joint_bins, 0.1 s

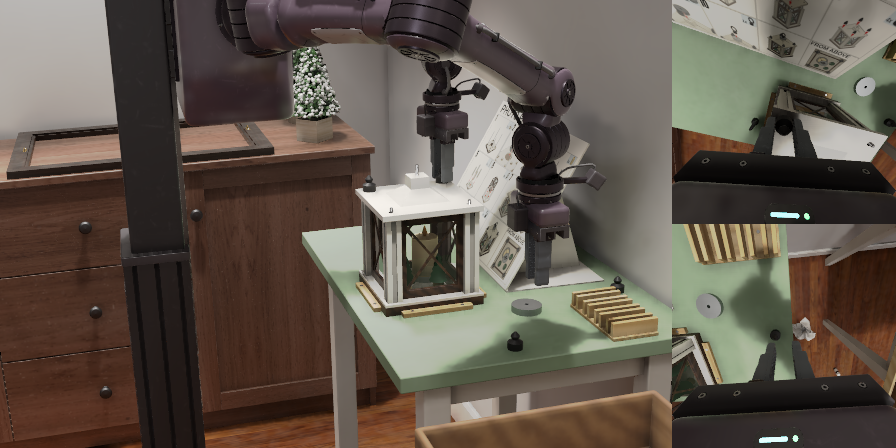R joints 98 60 -124 99 -63 0 -54, 455 -338 132, 0 0 -100, 2 -100 0, 22. L joints 122 4 -136 107 -40 19 -159, 423 28 200, 0 0 -100, 20 -98 0, 23. Torso joints 813. Base. Camera -124 -1646 682, 19 93 -31, 98 -21 -4

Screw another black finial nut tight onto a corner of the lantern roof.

128 128 128 128 128 128 128 50 128 128 128 128 128 128 128 89 128 128 128 128
